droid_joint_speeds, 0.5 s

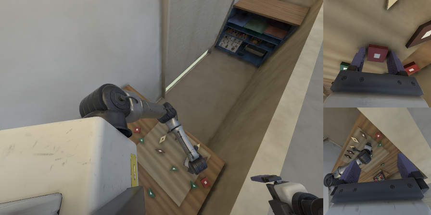R joints 84 29 -79 107 88 -99 78, 480 -80 1244, 0 0 -100, 0 -100 0, 94. L joints 31 19 -77 93 35 -83 -55, 358 32 850, 0 0 -100, 81 -58 0, 57. Torso joints 537. Base. Camera 170 63 1668, 8 46 -88, 99 -16 0

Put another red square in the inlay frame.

[0.00, 0.00, 0.00, 0.00, 0.00, 0.00, 0.00, 0.00, -0.01, 0.00, 0.00, -0.01, -0.01, 0.01, 0.01, 0.82, 0.000, 0.000, 0.000, 0.000]
